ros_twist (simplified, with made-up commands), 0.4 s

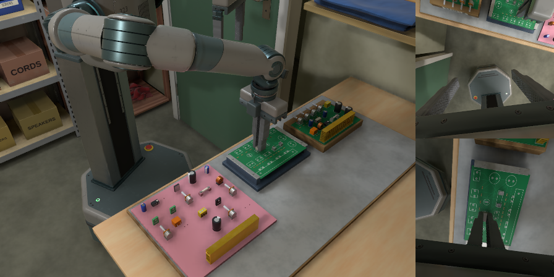R 650 -170 68, 0 0 -100, 93 -38 0, 8. L 472 -2 264, 0 0 -100, 0 -100 0, 128. Base. Camera 909 -940 753, -37 67 -64, 88 47 -2

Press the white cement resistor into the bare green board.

right_twist: {linear: {x: -0.004, y: -0.001, z: -0.001}, angular: {x: 0.00, y: 0.00, z: 0.00}}
right_gripper: {position: 0.000}
left_twist: {linear: {x: -0.001, y: 0.000, z: 0.000}, angular: {x: 0.00, y: 0.00, z: 0.00}}
left_gripper: {position: 0.128}
cmd_vel: {linear: {x: 0.000, y: 0.000}, angular: {z: 0.000}}
